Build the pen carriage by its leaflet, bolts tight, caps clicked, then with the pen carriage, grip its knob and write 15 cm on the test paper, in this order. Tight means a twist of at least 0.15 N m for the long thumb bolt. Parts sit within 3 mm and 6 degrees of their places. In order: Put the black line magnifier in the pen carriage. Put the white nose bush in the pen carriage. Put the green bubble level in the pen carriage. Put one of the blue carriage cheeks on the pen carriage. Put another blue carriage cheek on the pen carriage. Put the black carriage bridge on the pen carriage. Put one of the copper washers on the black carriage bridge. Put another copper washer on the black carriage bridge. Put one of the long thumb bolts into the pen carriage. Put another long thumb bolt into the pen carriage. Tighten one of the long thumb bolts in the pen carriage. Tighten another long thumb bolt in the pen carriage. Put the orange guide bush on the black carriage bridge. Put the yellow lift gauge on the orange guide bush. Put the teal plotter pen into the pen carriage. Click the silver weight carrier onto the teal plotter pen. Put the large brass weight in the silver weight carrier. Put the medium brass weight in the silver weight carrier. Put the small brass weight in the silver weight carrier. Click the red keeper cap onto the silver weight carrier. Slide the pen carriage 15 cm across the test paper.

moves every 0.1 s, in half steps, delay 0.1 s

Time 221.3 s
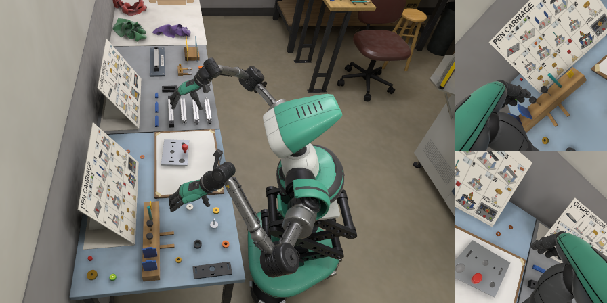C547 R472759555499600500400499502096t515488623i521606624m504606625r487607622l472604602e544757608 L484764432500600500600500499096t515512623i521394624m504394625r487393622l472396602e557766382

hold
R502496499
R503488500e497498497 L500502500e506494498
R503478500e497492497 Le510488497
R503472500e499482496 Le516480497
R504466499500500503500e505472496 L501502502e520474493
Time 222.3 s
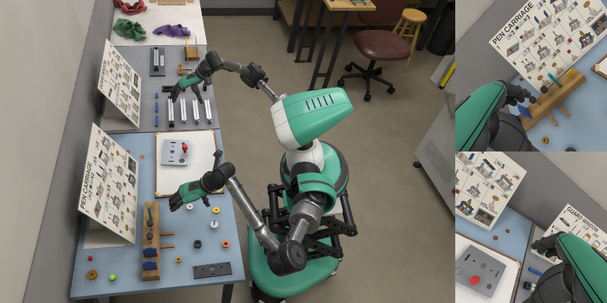C547 R472749554498600500400498502096t515488623i521606624m504606625r487607622l472604602e545750606 L484765432500600500600500499096t515512623i521394624m504394625r487393622l472396602e562759381

R500456500e506458492 Le522464495
R500458500e510454494 L503500500e525460495
R500462500e512454495 Le525458495
R498468501e509460495 L503500500e520462496
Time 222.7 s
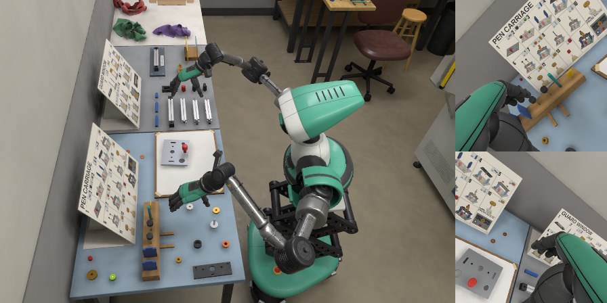C547 R472739554498600500400498502096t515488623i521606624m504606625r487607622l472604602e547739604 L484764432500600500600500499096t515512623i521394624m504394625r487393622l472396602e567750380

R497472500e506468495 Le516468497
R497480500502500499500e503476495 L500500500e512476498
R497484500e502482496 L500498500e507484499
Le504490499
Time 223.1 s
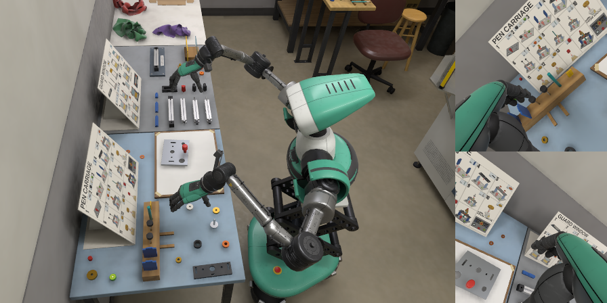C547 R472734554499600500400499502096t515488623i521606624m504606625r487607622l472604602e548734603 L484765432500600500600500499096t515512623i521394624m504394625r487393622l472396602e570745379

R498496501
L500498500
hold
hold
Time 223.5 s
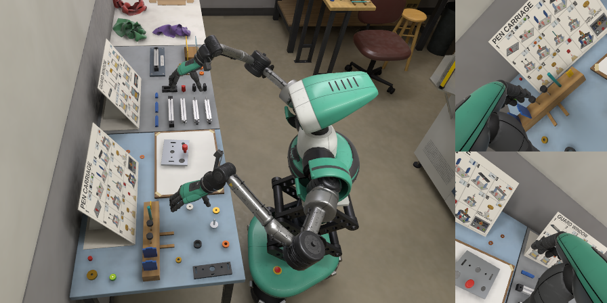C547 R471734555499600501400499502096t515488623i521606624m504606625r487607622l472604602e548733603 L484765432500600500600500499096t515512623i521394624m504394625r487393622l472396602e570744379

hold
hold
hold
Li501500500m501500500r500516501l500505502
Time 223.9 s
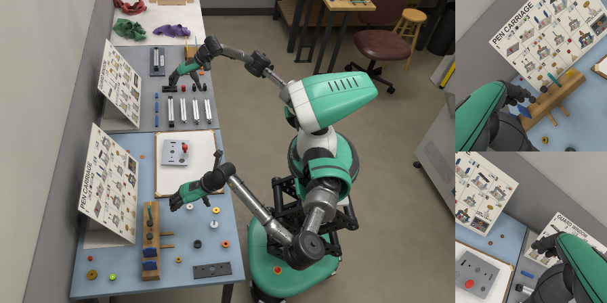C547 R471734555499600501400499502096t515488623i521606624m504606625r487607622l472604602e548733603 L484764432500600500600500499096t515512623i521394624m504394625r487393622l472396602e570744379

Li502500500r500543492l502529507
Li502500500m502500500r502562465l506558491
Lr503547448l507558463
Ll504532455
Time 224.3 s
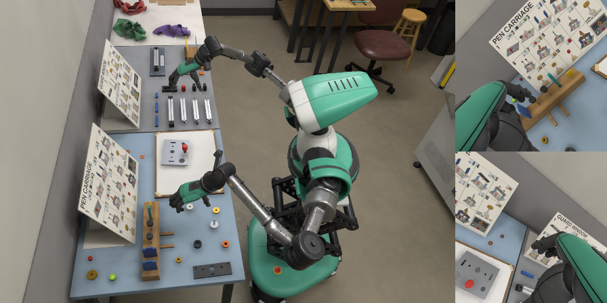C547 R471734555499600501400499502096t515488623i521606624m504606625r487607622l472604602e548733603 L484764432500600500600500499096t515512623i523395624m506394625r488451600l476443603e570744379

Ll501507468
Ll500500490
Lt500499501i501502501m500502500r500500496l501499495
R503494510 L503508497500502500500t500496501i500504501r500500496
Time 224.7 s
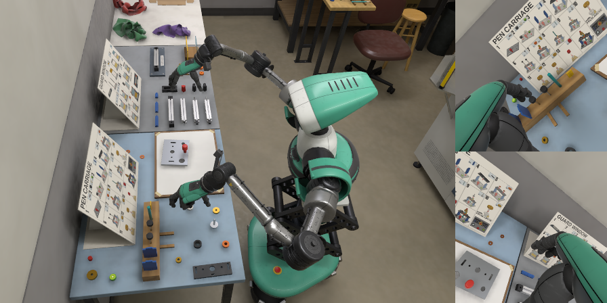C547 R471734555499600501400499502096t515488623i521606624m504606625r487607622l472604602e548733603 L484764432500600500600500499096t515512623i523394624m506394625r490460570l479462562e570744379

R508488525 L505522493500504500500t500499500m500501500r500499497
R516486550 L508548488500512500500t500496501i500507500m500506500
R521490571 L513572484500520500500t500491501i500507500m500511500
R525492591499500498500 L516594481500522500500t500485501i500510500m500512500
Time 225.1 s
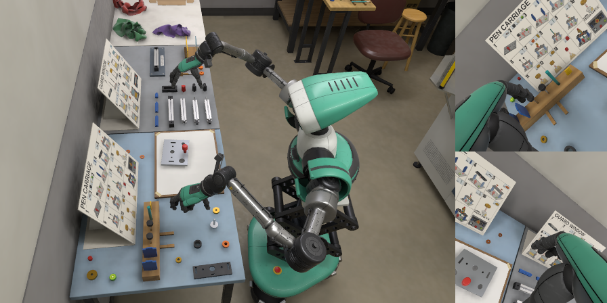C547 R473732561499600501400499502096t515488623i521606624m504606625r487607622l472604602e552734607 L485771430500600500600500493093t515508624i523402625m506399625r490460566l479461560e575747377

R528494605 L517606480501522502500i500512500m500512500
R536496608 L516614479501524502500t500490500i500512500m500512500
R544500607 L517614477500524500500t500489500i500512500m500512500
R554502601 L516606479500522500500t500489500i500505500m500510500
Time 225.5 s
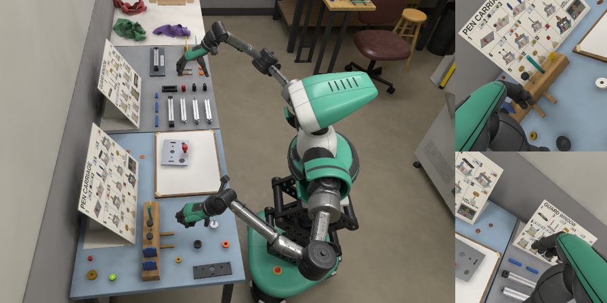C547 R478731579500600500400500502096t515488623i521606624m504606625r487607622l472604602e559736614 L488790427500600500598500479066t515494625i523415625m506413625r490460566l479461560e582751375

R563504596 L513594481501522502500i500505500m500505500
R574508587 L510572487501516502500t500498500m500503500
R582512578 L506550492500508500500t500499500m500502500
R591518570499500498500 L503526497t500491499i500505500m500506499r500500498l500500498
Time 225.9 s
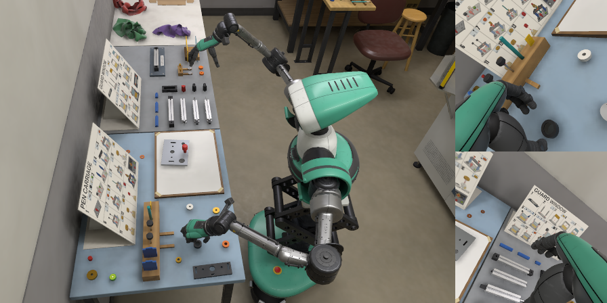C547 R490732599499600500400499502096t515488623i521606624m504606625r487607622l472604602e573741623 L490809423500600500594500465047t515484625i523422625m506422625r490460566l479461560e587754374

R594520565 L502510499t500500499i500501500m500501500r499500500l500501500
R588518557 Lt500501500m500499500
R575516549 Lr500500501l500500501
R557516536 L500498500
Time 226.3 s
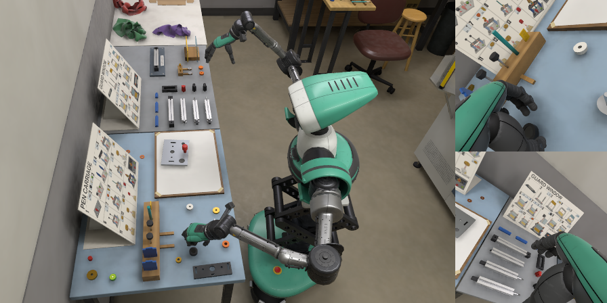C547 R508736612499600500400499502096t515488623i521606624m504606625r487607622l472604602e592746629 L491813423500600500593500464043t515482624i523424625m506424625r490460566l479461559e587754374

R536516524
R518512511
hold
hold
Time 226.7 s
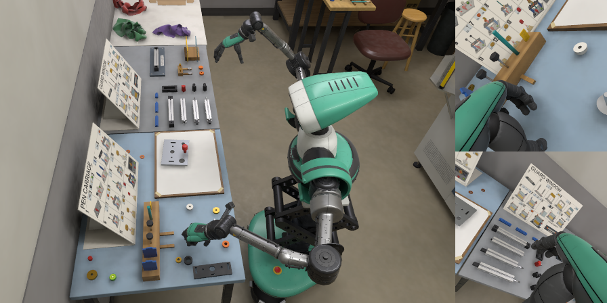C547 R517739618499600500400499502096t515488623i521606624m504606625r487607622l472604602e602748630 L491812423500600500593500464045t515483625i523424625m506423625r490460566l479461560e587754374

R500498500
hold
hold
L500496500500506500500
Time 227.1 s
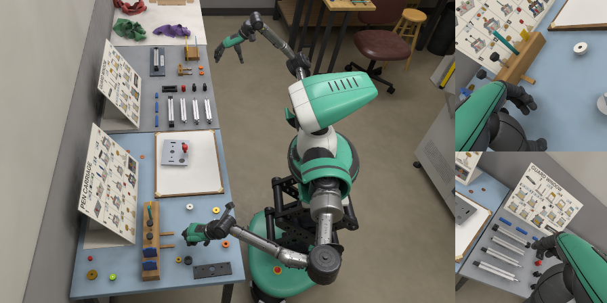C547 R517739618500600500400500502096t515488623i521606624m504606625r487607622l472604602e602748630 L491812423500600500593500464045t515483625i523424625m506423625r490460566l479461560e587754374

L499494498500512500500
L495490491501518502500
L492492488500524500500
L491494484500532500500
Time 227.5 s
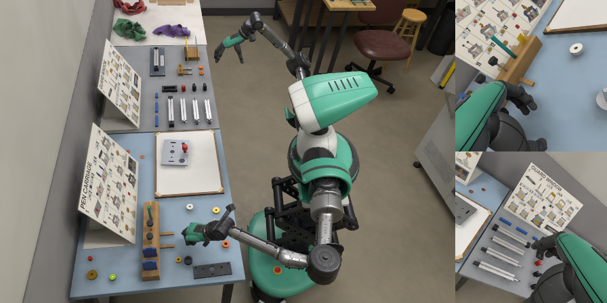C547 R517739618500600500400500502096t515488623i521606624m504606625r487607622l472604602e602748630 L490811421500600500589500454045t515483625i523424625m506423625r490460566l479461560e587754374

L493496485500536500500
L490498482500538500500
L490498482500538500500
L489498481500538500500
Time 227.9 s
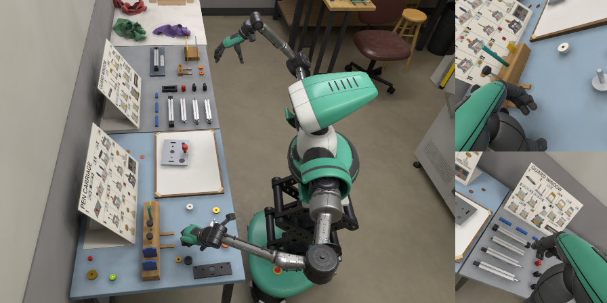C547 R517739618500600500400500502096t515488623i521606624m504606625r487607622l472604602e602748630 L488810418500600500574500432045t515483625i523424625m506423625r490460566l479461560e583754374

L489498478500538500500e474498506
L488498479500538500500e468494509
L488498479498538501500e462498511
L488502479497538500500
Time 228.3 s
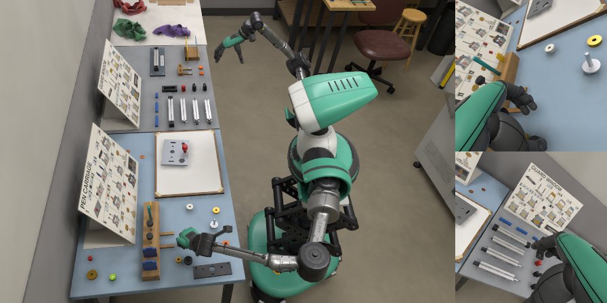C547 R517739618500600500400500502096t515488623i521606624m504606625r487607622l472604602e602748630 L486810415500600501556501417045t515483625i523424625m506423625r490460566l479461560e579754376

L489502481499538498500
L489500481500538500500
L489502481500538500500
L490504482500538500500
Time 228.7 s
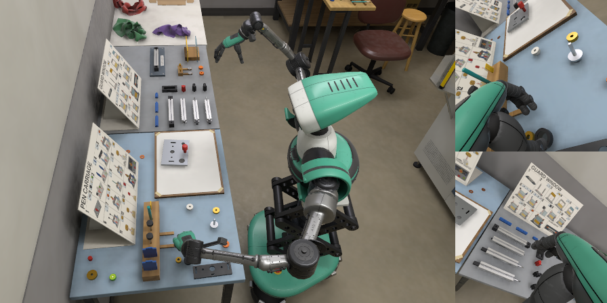C547 R517739618500600500400500502096t515488623i521606624m504606625r487607622l472604602e602749630 L484810411500600500532500405045t515483625i523424625m506423625r490460566l479461560e571755378

L491504487500538500500
L491506487499534498500
L492506488499528498500
L495506491497522500500
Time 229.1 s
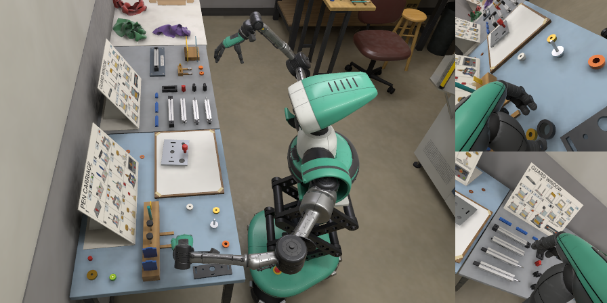C547 R517739618500600500400500502096t515488623i521606624m504606625r487607622l472604602e602749630 L482811408500600500507500400045t515483625i523424625m506423625r490460566l479461560e563756382

L498506494498514501500
L500504497500508500500
hold
L500500500500500500500
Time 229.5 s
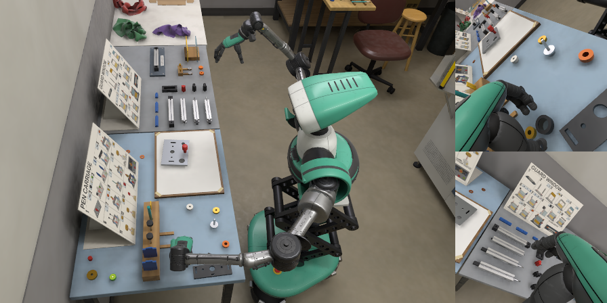C547 R517739618500600500400500502096t515488623i521606624m504606625r487607622l472604602e602749630 L482812407500600500498500400045t515483625i523424625m506423625r490460566l479461560e559757385

hold
hold
L501508502
L503518503
L505526503
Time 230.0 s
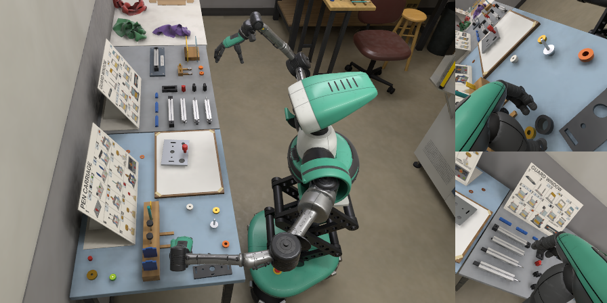C547 R517739618500600500400500502096t515488623i521606624m504606625r487607622l472604602e602749630 L482814407500600500498500400045t515483625i523424625m506423625r490460566l479461560e559757385

L504526502
L503524500
L500520500
hold
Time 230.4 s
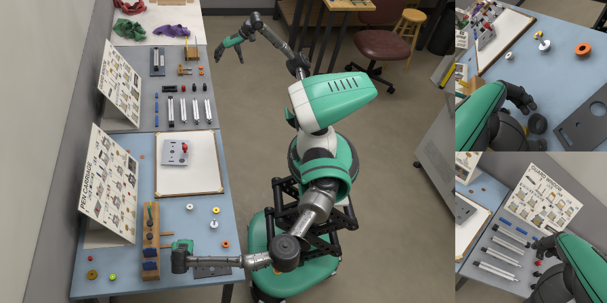C547 R517739618500600500400500502096t515488623i521606624m504606625r487607622l472604602e602749630 L482819407500600500498500400045t515483625i523424625m506423625r490460566l479461560e560759385

hold
hold
Lt500493500i500506500m500505500
Lt500488500i500511500m500511500
Lt500487500i500512500m500512500
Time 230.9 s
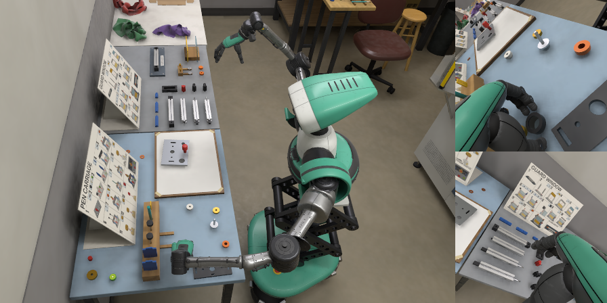C547 R517739618500600500400500502096t515488623i521606624m504606625r487607622l472604602e602749630 L482820407500600500498500400034t515477625i523429626m506428625r490460566l479461560e559759385

Lt500498500i500501500m500501500
Lt500494498i500503499m500500499r500500499l500500499
Lt501487496i499506498m500503498r500500497l500500497
Lt502484495i499509497m500506497l501500497
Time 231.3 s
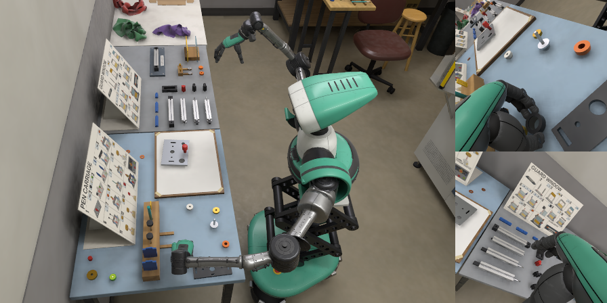C547 R517739618500600500400500502096t515488623i521606624m504606625r487607622l472604602e602749630 L482820407500600500498500400026t515472624i524431626m506432625r490460565l478461558e559759385

Lt502486496m500506498r500500497
L501500502t502485496i499511497m500507498r500500497l501499498
Ll501500498
Lr500500497l500500498
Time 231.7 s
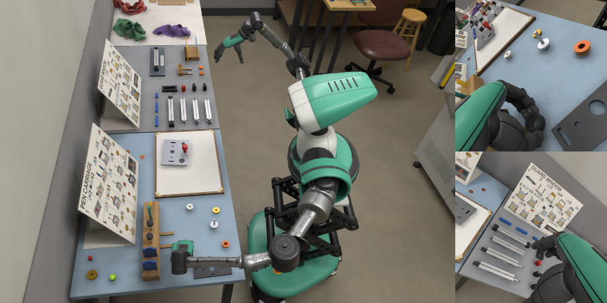C547 R517739618500600500400500502096t515488623i521606624m504606625r487607622l472604602e602749630 L482820407500600500498500400024t515472624i524432625m506433624r490460562l479460556e559759385

Lr500500497l500500498
hold
L500498500r500499497l500499498
L498486504
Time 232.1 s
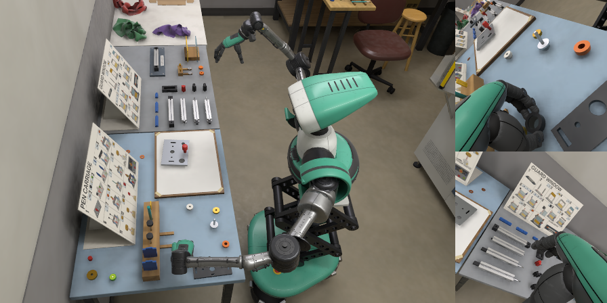C547 R517739618500600500400500502096t515488623i521606624m504606625r487607622l472604602e602749630 L482820407500600500498500400024t515472624i524432625m506434624r490460559l479460553e560759385

L498474513500496500500e503484497
L496472535500490500500r499499499l500499499
L494478560500484500500
L493482587500478500500
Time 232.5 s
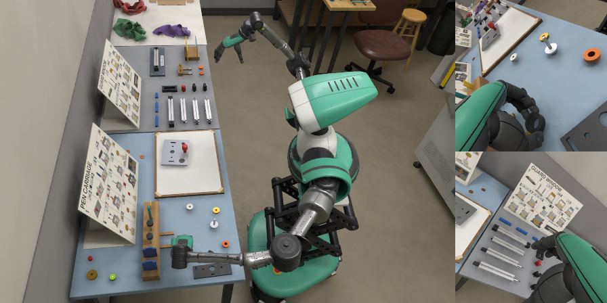C547 R517739618500600500400500502096t515488623i521606624m504606625r487607622l472604602e602748630 L481815414500600500504500400024t515472624i524433625m506434624r490458557l478459551e560757384

L489480604501472502500r500498499
L488478613503470500500
L486478614503470500500e488488508
L486478614501470502500e483484511
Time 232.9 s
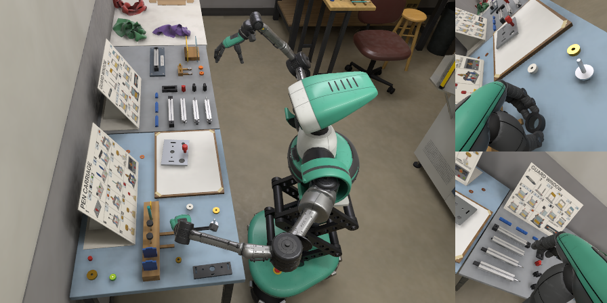C547 R517739618500600500400500502096t515488623i521606624m504606625r487607622l472604602e602748630 L479811435501600500524500403024t515472624i524433625m506434624r490457556l478458551e559756385

L489480614501472502500e479484515
L489482614504472502500e471488522
L488486615503472500500e462490530
L488488615501470502500e457484536
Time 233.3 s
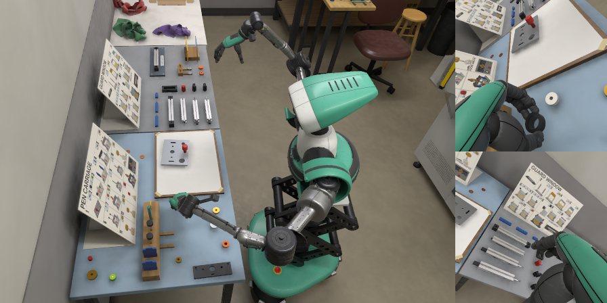C547 R517739618500600500400500502096t515488623i521606624m504606625r487607622l472604602e602748630 L476808455500600501541501409024t515472624i524433625m506434624r490457556l478458551e555753388

L488492615501470502500e454484542
L488492615503472503500e450476553
L489496617501472502500t503484496i498510498
L488496615501472502500
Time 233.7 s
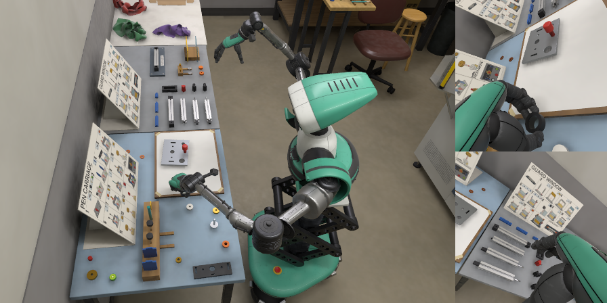C547 R517739618500600500400500502096t515488623i521606624m504606625r487607622l472604602e602749630 L473807478499600501558501419024t515472624i524433625m506434624r490457556l478458551e546750396

L489504614501470502500
L489506614501470502500
L488506615501472502500e454486594
L486506614500470500500e459488603
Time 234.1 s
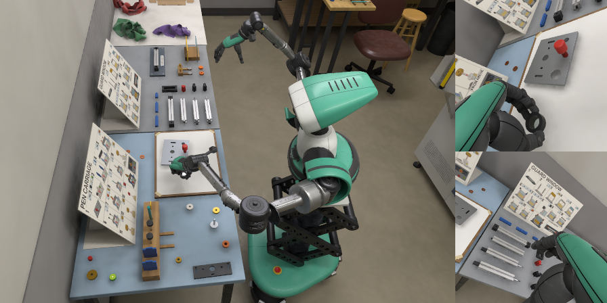C547 R517739618500600500400500502096t515488623i521606624m504606625r487607622l472604602e602748630 L471807501499600502573502432024t516472624i524432626m506434624r490457556l478458551e536747411

L485506609498470501500e466494608
L490508593500472503500e475500597
L491508573500476503500e485502578
L493510551501484502500e491506557
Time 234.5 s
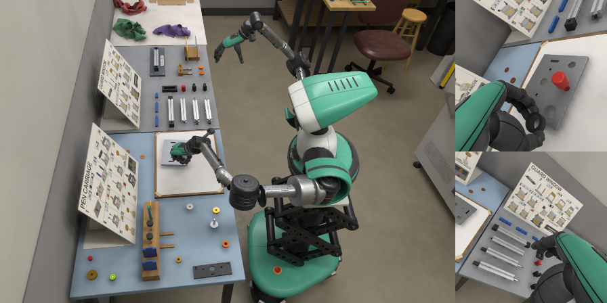C547 R517739618500600500400500502096t515488623i521606624m504606625r487607622l472604602e602748630 L468809524498600501586503449024t517472624i524432626m506434624r490457556l478458551e528745435

L494510534
L497506515
L500502506500498500500
R502500499 Lt501485496i498511497
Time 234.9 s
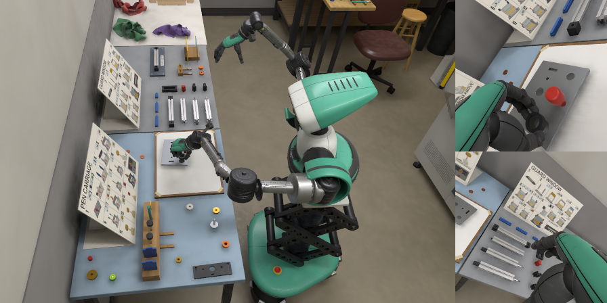C547 R517739618500600500400500502096t515488623i521606624m504606625r487607622l472604602e602748630 L467810528498600502588503452024t517472624i524432626m506434624r490457556l478458551e527747440

hold
hold
L500508497
L500514494
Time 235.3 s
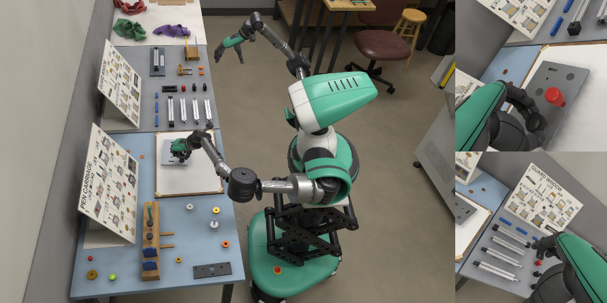C547 R517739618500600500400500502096t515488623i521606624m504606625r487607622l472604602e602748630 L467810528498600501588503452024t516472624i524432626m506434624r490457556l478458551e527747441

L500516494
L499510498
L497506500
L498506501t500485496m500505499
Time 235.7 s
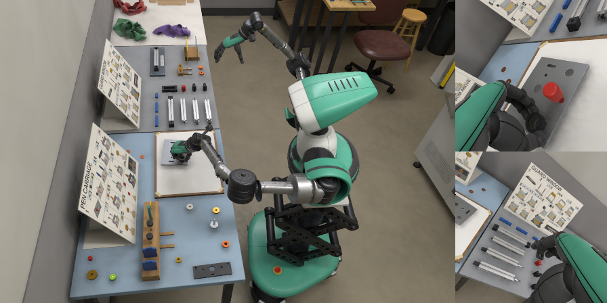C547 R517739618500600500400500502096t515488623i521606624m504606625r487607622l472604602e602748630 L467813528498600501588503452024t516472624i523432626m506434624r490457556l478458551e527748440

L500508500
L502508499
L502506499
hold
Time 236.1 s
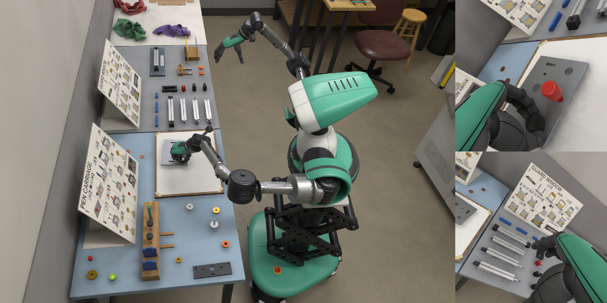C547 R517739618500600500400500502096t515488623i521606624m504606625r487607622l472604602e602748630 L467815528498600501588503452024t515472624i524432626m506433625r490457556l478458551e527749440

hold
L500502500
L499500498
L499502498
L500502497
hold
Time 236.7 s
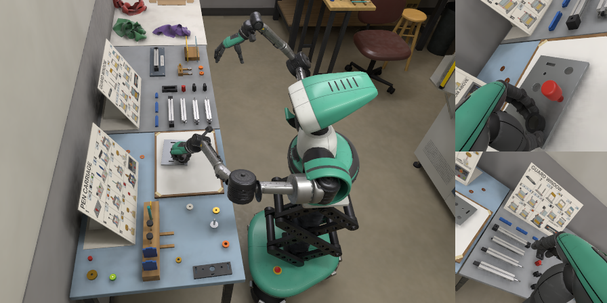C547 R517739618500600500400500502096t515488623i521606624m504606625r487607622l472604602e602748630 L466815527498600501588503452024t515472624i523432626m506434625r490457556l478458551e527749440

L502500499
L503500500
L504502502
L503502503
L500500503
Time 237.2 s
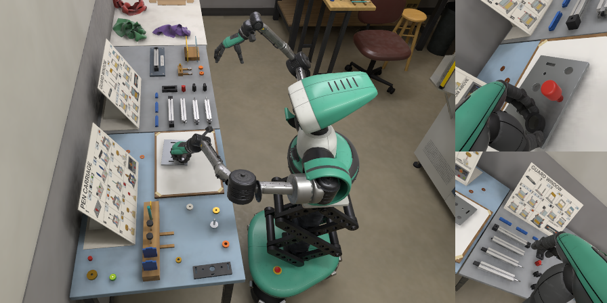C547 R517739618500600500400500502096t515488623i521606624m504606625r487607622l472604602e602748630 L467815528498600501588503452024t515472624i524432626m506433625r490457556l478458551e527749440

L498500501
L497502500
L499502498
L500500497
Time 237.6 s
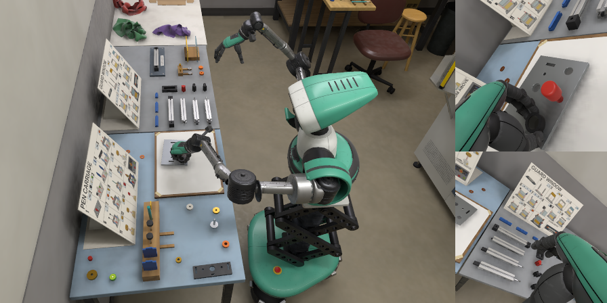C547 R517739618500600500400500502096t515488623i521606624m504606625r487607622l472604602e602748630 L466815528498600501588503452024t515472624i523432626m506433625r490457556l478458551e527749441

L502500499
hold
hold
Lt502489497i499508498m500505498
Lt501496499i500503499m500502499
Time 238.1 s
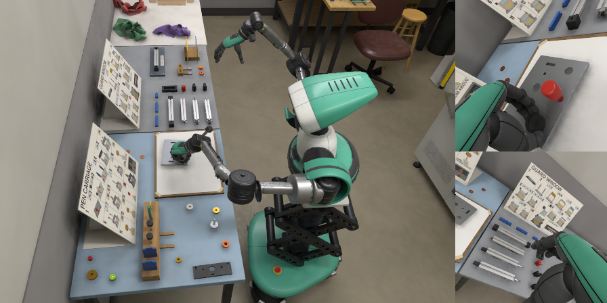C547 R517739618500600500400500502096t515488623i521606624m504606625r487607622l472604602e602748630 L466815528498600501588503452024t515472624i524432626m506433625r490457556l478458551e527749440

Lt500501500i500499500m500499500
Lt500501500i500499500m500498500
Lt500502500i500498500m500498500
Lt500503500i500498500m500498500
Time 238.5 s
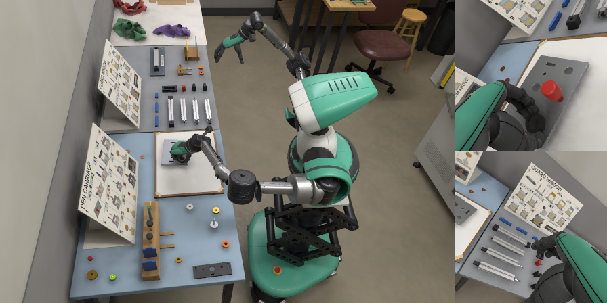C547 R517739618500600500400500502096t515488623i521606624m504606625r487607622l472604602e602748630 L467815528498600501588503452028t515474624i524430626m506431625r490457556l478458551e527749440

Lt500507500i499495500m500495500r500501501l500501501
Lt500508500i500496500r500501502l500501504
Lt500507500i500498500r500502506l500501503
Lt500505500r500501504l501501506
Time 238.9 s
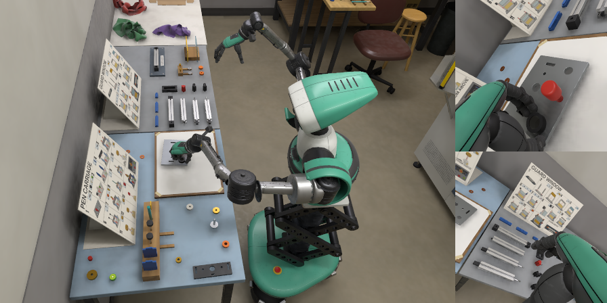C547 R517739618500600500400500502096t515488623i521606624m504606625r487607622l472604602e602748630 L467815528498600501588503452039t515480624i524426626m506427625r490458558l478460553e527749440

L500498500r500503504l501501504
L500486500r500502503l501501504
L500472494t500499501r500501503l500500502
L507468468500498500500t500497500
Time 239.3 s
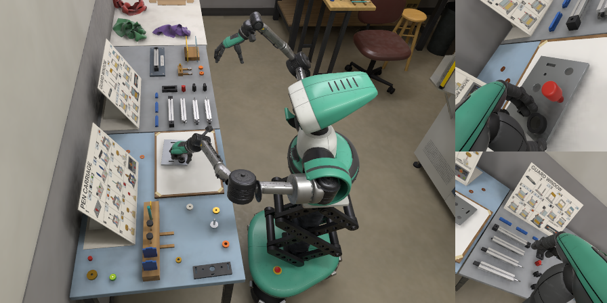C547 R517739618500600500400500502096t515488623i521606624m504606625r487607622l472604602e602748630 L467813527498600501588503452042t515483624i524426626m506426625r490461564l479461559e527748440

L514476439500496500500m500499500r500500502l500500501
L519484411500494500500r500499502e517478418
L521488398499494498500e525480408
L522490390499494498500t500501500e530486406
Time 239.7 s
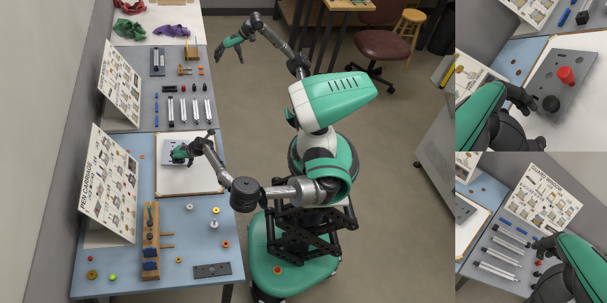C547 R517739618500600500400500502096t515488623i521606624m504606625r487607622l472604602e602748630 L469809515497600501589503455040t515480624i524426626m506426625r490460566l478461560e529746430

L525496390497494497500e538492405
L525500390499494496500e545494407
L523504391499494496500e548498415
L522508390500494497500e554504418
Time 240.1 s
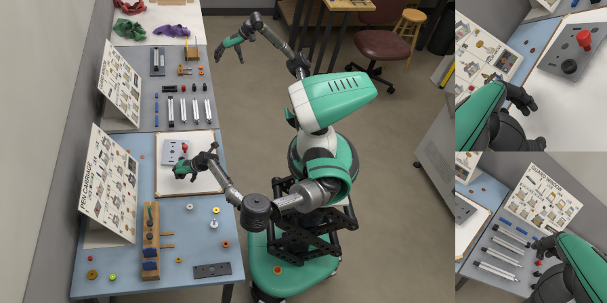C547 R517739618500600500400500502096t515488623i521606624m504606625r487607622l472604602e602748630 L474808493498600501591502459041t515481624i524426626m506425625r490460566l478461560e536743411

L522512393499494498500e557508422
L521516401499492498500e555508435
L518516416497494497500
L513516442
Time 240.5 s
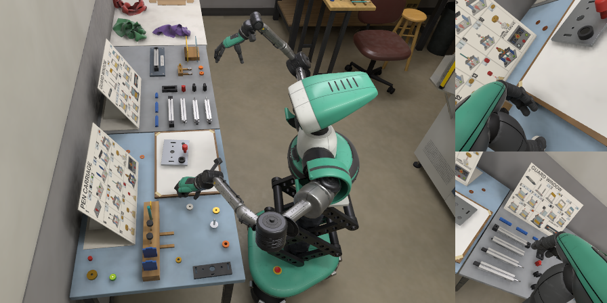C547 R517739618500600500400500502096t515488623i521606624m504606625r487607622l472604602e602748630 L479811470499600500593501463041t515481624i524426626m506425625r490460566l478461560e550745393

L509514464499498498500
hold
hold
L500500500
